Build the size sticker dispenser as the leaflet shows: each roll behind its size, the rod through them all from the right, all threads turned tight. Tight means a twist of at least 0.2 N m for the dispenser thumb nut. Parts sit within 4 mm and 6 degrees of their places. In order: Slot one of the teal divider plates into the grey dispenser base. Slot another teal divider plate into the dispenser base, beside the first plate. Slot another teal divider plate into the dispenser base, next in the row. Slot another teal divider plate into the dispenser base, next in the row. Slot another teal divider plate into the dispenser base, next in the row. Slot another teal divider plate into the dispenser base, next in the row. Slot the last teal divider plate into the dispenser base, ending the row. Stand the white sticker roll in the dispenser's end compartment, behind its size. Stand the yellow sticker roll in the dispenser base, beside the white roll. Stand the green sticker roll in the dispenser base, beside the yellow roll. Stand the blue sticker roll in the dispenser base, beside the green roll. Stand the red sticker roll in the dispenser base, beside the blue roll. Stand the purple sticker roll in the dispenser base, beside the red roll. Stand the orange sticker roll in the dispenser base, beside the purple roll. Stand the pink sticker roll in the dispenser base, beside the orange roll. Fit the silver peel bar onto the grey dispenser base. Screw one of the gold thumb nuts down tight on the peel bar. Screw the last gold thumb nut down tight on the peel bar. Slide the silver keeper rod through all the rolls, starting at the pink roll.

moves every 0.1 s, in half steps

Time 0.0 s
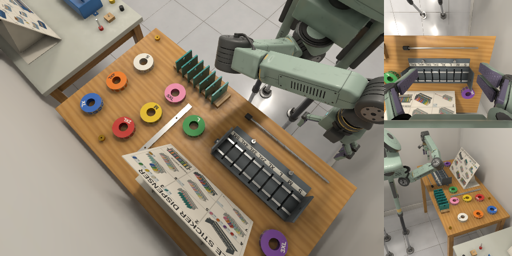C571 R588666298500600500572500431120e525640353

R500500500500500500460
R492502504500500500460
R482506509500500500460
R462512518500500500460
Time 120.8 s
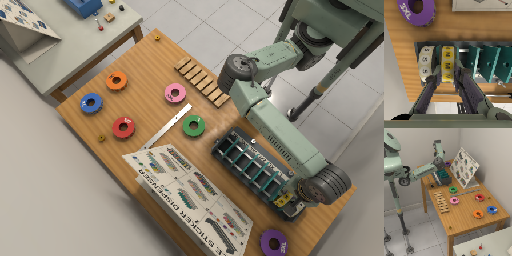C571 R573700262500600499428501570024e528648340

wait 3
R500500500500500500510
R500500500500500500506
hold
hold
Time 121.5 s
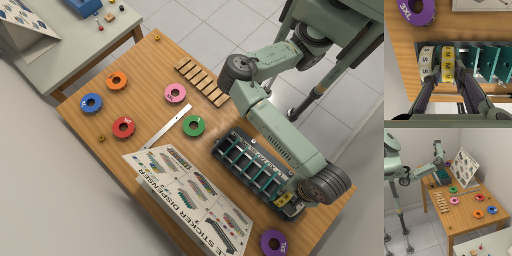C571 R573700262500600499428501570031e528648340

hold
hold
R500486500
R500472503
R495456506500498500500
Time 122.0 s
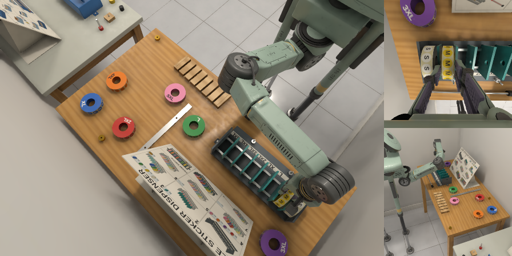C571 R574697262500600499428501570031e528647341

R483448514496494502500
R463466532492490504500
R443492549488486505500e451520571
R424504562482482506500e436546592
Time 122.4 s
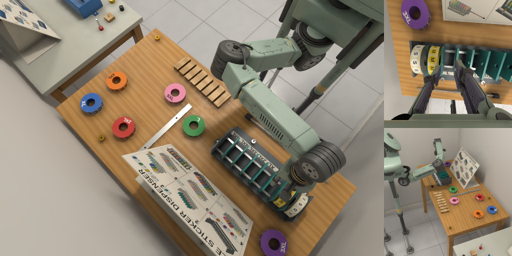C571 R564690271498600491422504562031e523646351

R418508567479480509500e440546609
R417508571479480509500
R415510573479480509500
R417510568481480507500e475536633
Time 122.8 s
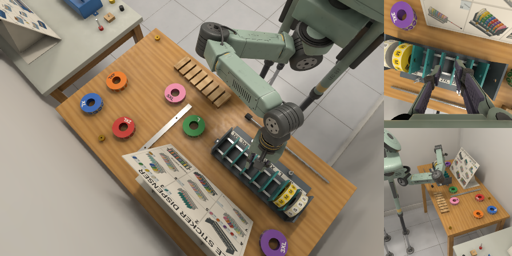C571 R545692286494596473413508548031e511656377

R415510570481478507500
R415508573479478509500
R415508573479480509500
R417510571479480509500
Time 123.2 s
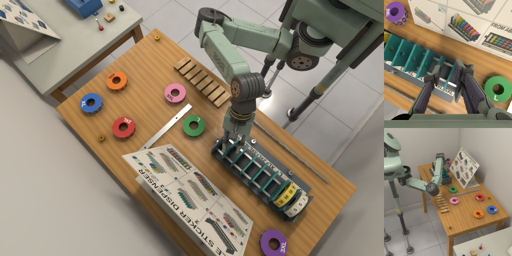C571 R526694302493590457406509532031e510669407

R417510571479480509500
R418508570482480509500
R418508570481478507500
R415516573479478509500
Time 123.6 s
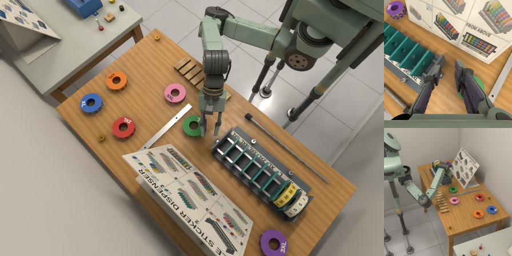C571 R508696318497582442401506515031e517688429

R418524570478480510500
R430534559479480509500
R442544548482482509500
R460540535489486507500
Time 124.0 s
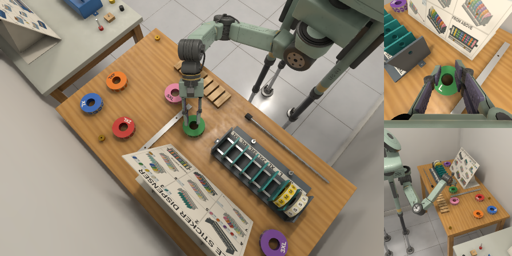C571 R493704330501572431400501501031e528707439

R478528520495492503500
R491514508
R499504502499500502500
R500500500
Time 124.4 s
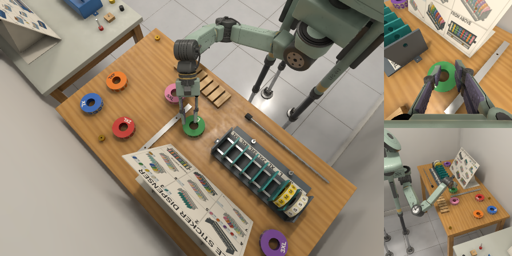C571 R491706331501571429400500498031e530712440

hold
hold
B499505500
B498512500
B497515500
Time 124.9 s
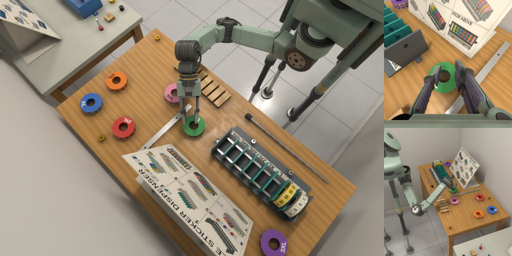C571 R493706330501571429400500498031e532712439

B498511500
hold
hold
hold
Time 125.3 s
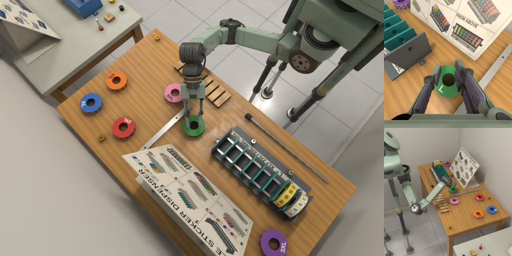C571 R496706328501571429400500498031e535712437

hold
hold
R501504498500500500540
R501508498500500500540
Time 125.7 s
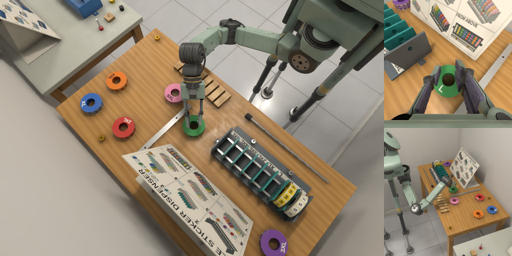C571 R496707328501571429400500498035e535712437

R500512497500500500540
R498514499500500500540
R500510500500500500540
R500502500500500500540
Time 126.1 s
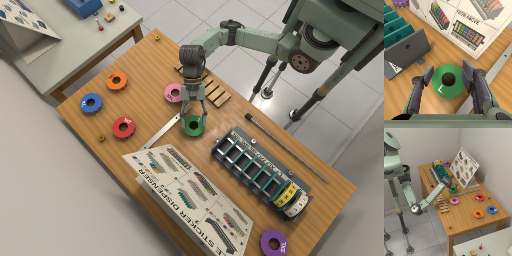C571 R496709328501571429400500498068e535714437

R500500500500500500540
R500500500500500500534
hold
hold
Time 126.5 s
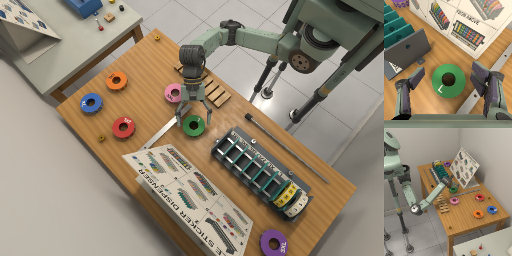C571 R496709328501571429400500498103e535714437

hold
hold
hold
R500510503
R499522507
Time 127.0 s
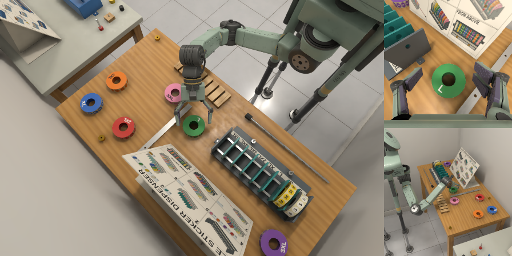C571 R496709328501571429400500498106e536714437

R499536507
R500546503
R500542500
R500528500
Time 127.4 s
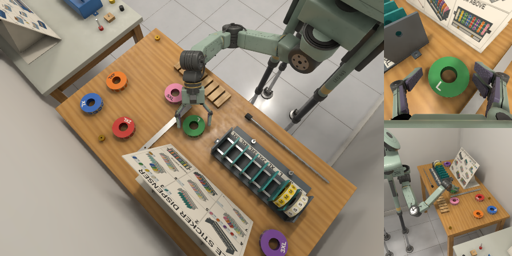C571 R496719329501570429400500498106e539720438

R500514503
hold
R500500500
R498500499500500500460
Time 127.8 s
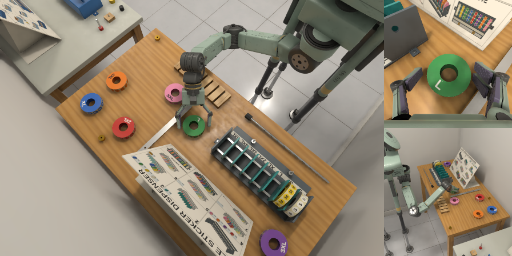C571 R496720329501571429400500498106e540721438

R500500500500500500460
R500500500500500500460
R500500500500500500460
R500500500500500500460
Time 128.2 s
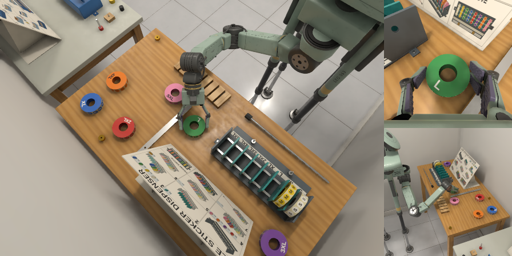C571 R496720329501570429400500498090e540721438

R500500500500500500490
R500500500500500500490
R500500500500500500490
hold
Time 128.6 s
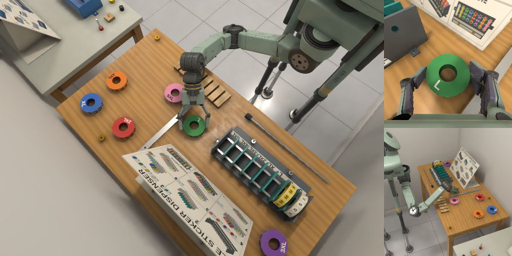C571 R496720329501570429400500498089e540721438

hold
hold
hold
R500486500
R500470500501500498500
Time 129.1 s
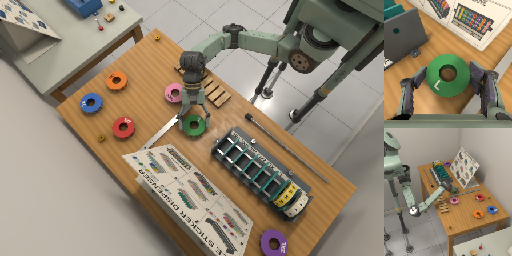C571 R496719329501570429400500498089e540720438

R502464501505506497500
R502468501509516495500
R503478503518528491500
R505492504524540487500
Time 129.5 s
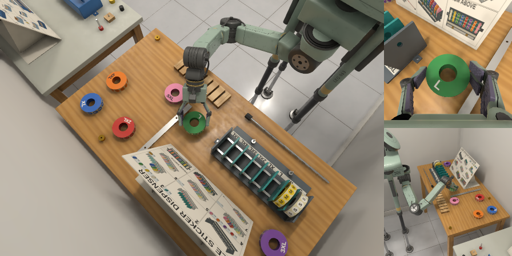C571 R496713330496576435401504510089e536711439

R506498505528550482500
R506498505532556477500
R506496505530560473500
R508496506529562469500
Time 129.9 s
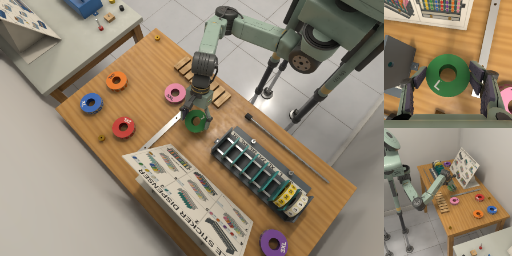C571 R497712331488591461419514557089e528694436

R509496508525566467500e467444459
R509496505522566464500e471452457
R507496504517566462500e479464466
R509496505512570458500
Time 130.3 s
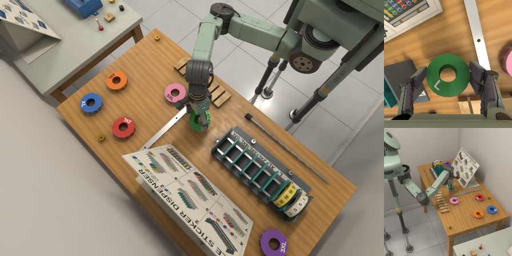C571 R499712332501598479463520591089e522683428

R510496503506570458500
R509494502501568459500
R507496501495568459500
R507498501491568458500
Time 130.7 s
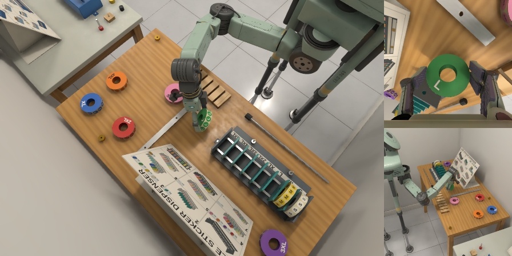C571 R501711333519594473520523595089e522683427

R507496501488566461500
R506496500485566462500
R506496500485564462500
R504496501485566462500e532542537
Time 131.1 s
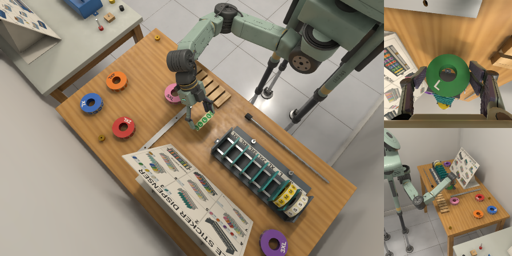C571 R503710333527583451570518569089e527690435

R503494500486562464500
R504496501487558466500
R504498501491546474500
R503500500493534481500
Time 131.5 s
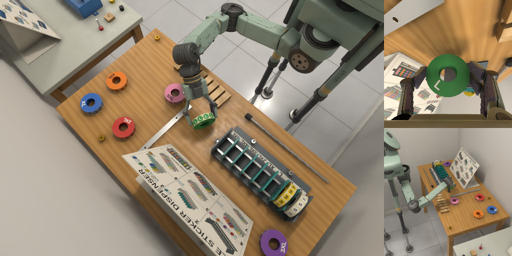C571 R503709333521573435594504534089e535697443

R500506500495520488500
R500514500498508493500
R500512500
hold
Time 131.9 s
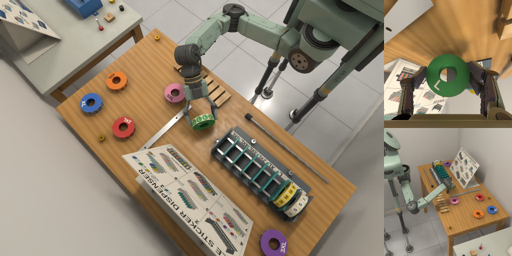C571 R503712332520571432596499528089e537700445

hold
hold
R500508500502500501500
R500516500504500501500
R500518500
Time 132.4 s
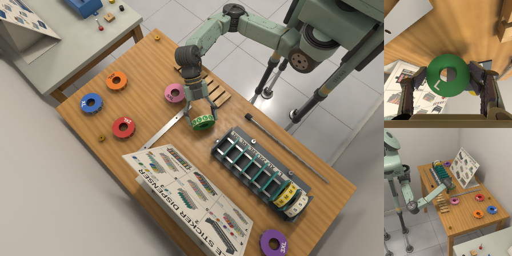C571 R503713332520572433596500528089e537700445

R500516500502500501517
R500510500
hold
hold
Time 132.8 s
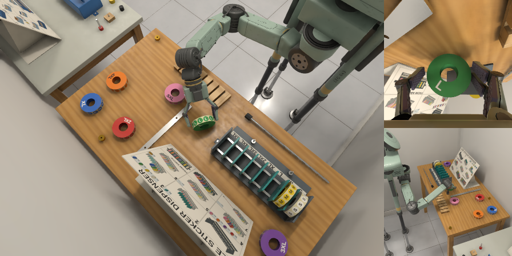C571 R503716332520572434596500528102e538701445

hold
hold
hold
hold
